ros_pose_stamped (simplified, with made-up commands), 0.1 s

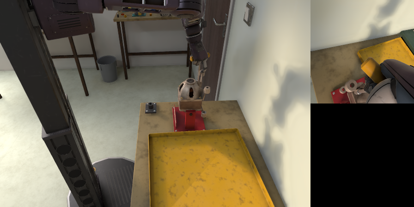R 539 -56 276, 6 37 -93, 18 -92 -36, 55, tips 11 -11 103, 18 35 55, 3 80 105, -7 30 52, -16 27 51. Base. Camera 53 -822 767, 26 74 -62, 93 -36 -4
pose: {position: {x: 0.5387, y: -0.0558, z: 0.2755}, orientation: {x: -0.978, y: -0.082, z: -0.049, w: 0.186}}
gripper: {position: 0.0554}
thumb: {thumb_x: 0.0114, thumb_y: -0.0105, thumb_z: 0.1030}
index: {index_x: 0.0180, index_y: 0.0346, index_z: 0.0548}
middle: {middle_x: 0.0034, middle_y: 0.0803, middle_z: 0.1054}
ring: {ring_x: -0.0075, ring_y: 0.0296, ring_z: 0.0516}
little: {little_x: -0.0162, little_y: 0.0272, little_z: 0.0507}
base: {forward: 0.0000, left: 0.0000, turn_left: 0.000}

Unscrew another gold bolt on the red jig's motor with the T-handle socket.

pose: {position: {x: 0.5387, y: -0.0551, z: 0.2738}, orientation: {x: -0.978, y: -0.083, z: -0.048, w: 0.185}}
gripper: {position: 0.0567}
thumb: {thumb_x: 0.0115, thumb_y: -0.0103, thumb_z: 0.1027}
index: {index_x: 0.0183, index_y: 0.0371, index_z: 0.0518}
middle: {middle_x: 0.0041, middle_y: 0.0805, middle_z: 0.1054}
ring: {ring_x: -0.0074, ring_y: 0.0326, ring_z: 0.0494}
little: {little_x: -0.0152, little_y: 0.0273, little_z: 0.0498}
base: {forward: 0.0000, left: 0.0002, turn_left: 0.000}
